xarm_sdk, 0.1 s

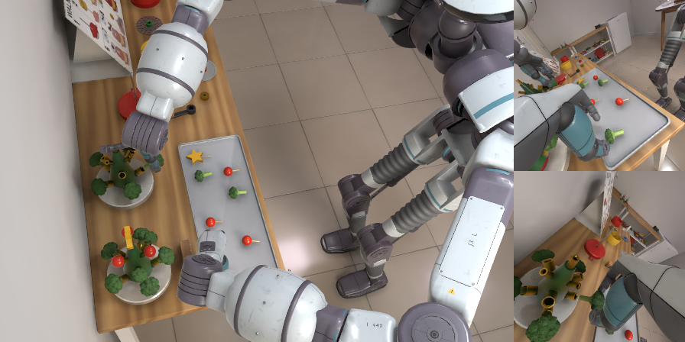R 764 -105 118, -10 12 -99, -15 -98 -10, 23, tips 22 27 153, 22 87 155, 9 55 79. L 664 213 76, -12 2 -99, 17 99 0, 28, tips 21 -24 153, 22 -92 154, 9 -55 93. Base. Camera 788 673 1279, -20 -49 -85, -96 26 8
right.set_servo_cartesian([764.3, -105.4, 117.5, -174.0, 6.4, -8.0])
right.set_gripper_position(166)
right.move_thumb(21.7, 27.1, 153.1)
right.move_index(22.3, 86.6, 154.9)
right.move_middle(8.9, 54.7, 79.2)
left.set_servo_cartesian([663.5, 213.1, 76.4, -179.9, -7.1, 170.5])
left.set_gripper_position(202)
left.move_thumb(21.4, -24.5, 153.1)
left.move_index(21.9, -91.8, 154.5)
left.move_middle(8.8, -54.5, 92.8)
base.move(0.0, 0.0, 0.0)

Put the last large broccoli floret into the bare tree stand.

right.set_servo_cartesian([765.8, -105.6, 115.2, -174.0, 6.1, -7.9])
right.set_gripper_position(58)
right.move_thumb(21.7, 35.1, 151.6)
right.move_index(23.3, 78.9, 152.6)
right.move_middle(8.9, 54.8, 79.2)
left.set_servo_cartesian([663.5, 212.7, 76.0, -180.0, -7.1, 170.5])
left.set_gripper_position(201)
left.move_thumb(21.3, -24.7, 153.1)
left.move_index(21.9, -91.6, 154.2)
left.move_middle(8.7, -54.9, 92.9)
base.move(0.1, 0.1, 0.0)
